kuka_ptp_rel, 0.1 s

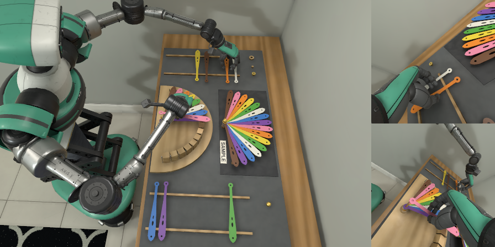R joints 94 37 -78 98 102 -66 -28, 498 -4 911, -1 -1 -100, 8 100 -1, 7, tips 14 35 125, 24 57 126, 6 58 126, -10 41 61, -22 40 55. L joints 97 47 -90 66 75 -50 23, 714 314 848, 0 0 -100, -100 4 0, 20, tips 15 -29 125, 23 -64 126, 6 -64 126, -10 -40 66, -21 -39 59. Torso joints 177. Base. Camera 557 -574 1768, -3 52 -85, 100 4 -1

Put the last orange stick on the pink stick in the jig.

R: PTP_REL {A1 -0.41, A2 0.17, A3 -0.24, A4 0.27, A5 -0.64, A6 0.61, A7 0.51}
R: GRIP(0.0)
